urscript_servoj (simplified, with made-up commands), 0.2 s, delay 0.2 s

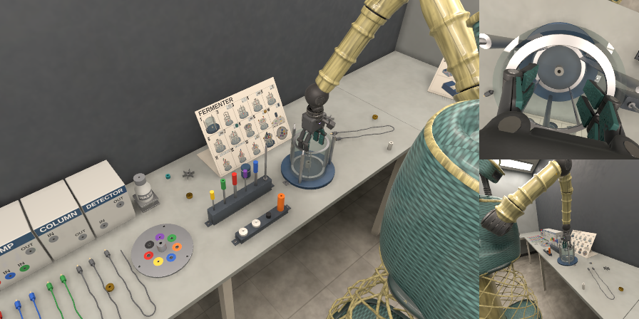R joints 133 16 19 120 -57 -30 60, 621 -157 149, -2 0 -100, 7 100 0, 76. Torso joints 724. Base. Camera -48 782 1112, 56 -47 -68, -66 -75 -3
servoj([2.3214, 0.2720, 0.3338, 2.0918, -0.9896, -0.5151, 1.0413])
rq_move(83)
set_torso([0.724])
set_base([0.000, 0.000, 0.0000])

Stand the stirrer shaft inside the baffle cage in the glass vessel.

servoj([2.3494, 0.2868, 0.3437, 2.0988, -0.9699, -0.5421, 1.0232])
set_base([0.000, 0.000, -0.0002])
